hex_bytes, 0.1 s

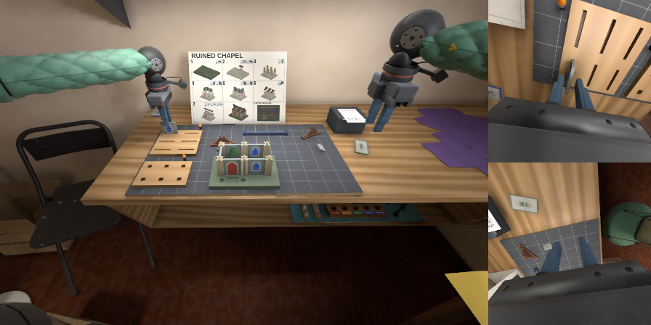R 360 279 494, 1 100 0, 1 0 -100, 34. L -297 381 696, 0 100 0, 1 0 -100, 22. Camera 462, 0 65 76, 100 0 0

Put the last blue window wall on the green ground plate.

7FF7FF800800800800B157FF7FE83B800800800CDB
